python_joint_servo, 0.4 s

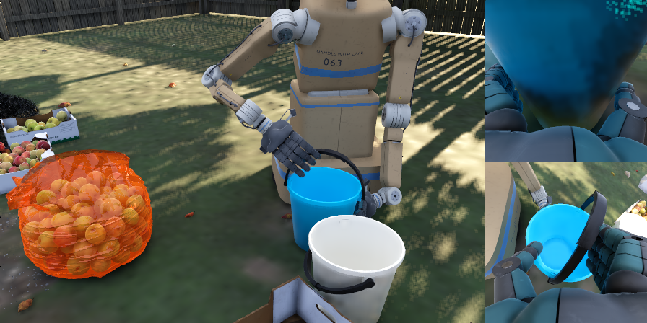R joints 0 49 123 86 -56 7, 428 -198 328, 24 74 -63, 96 -7 28, 96, tips 0 -63 180, 43 59 184, 14 59 184, -14 59 184, -43 59 184. L joints 35 -1 26 113 -68 -62, 457 -79 99, 34 -94 -7, -94 -34 -2, 156, tips 0 113 169, 43 -111 171, 14 -111 171, -14 -111 171, -43 -111 171. Torso joints 25. Camera 1756 -476 984, -90 3 -44, 5 100 -2
right.servo_j([-0.002, 0.855, 2.155, 1.501, -0.979, 0.115])
right.gripper.move(0.096)
right.move_thumb(0.000, -0.063, 0.180)
right.move_index(0.043, 0.059, 0.184)
right.move_middle(0.014, 0.059, 0.184)
right.move_ring(-0.014, 0.059, 0.184)
right.move_little(-0.043, 0.059, 0.184)
left.servo_j([0.608, -0.021, 0.454, 1.971, -1.194, -1.086])
left.gripper.move(0.156)
left.move_thumb(0.000, 0.113, 0.169)
left.move_index(0.043, -0.111, 0.171)
left.move_middle(0.014, -0.111, 0.171)
left.move_ring(-0.014, -0.111, 0.171)
left.move_little(-0.043, -0.111, 0.171)
torso.move(0.025)

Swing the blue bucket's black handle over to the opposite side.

right.servo_j([-0.202, 0.654, 2.117, 1.606, -0.839, -0.389])
left.servo_j([0.608, -0.022, 0.455, 1.970, -1.193, -1.087])
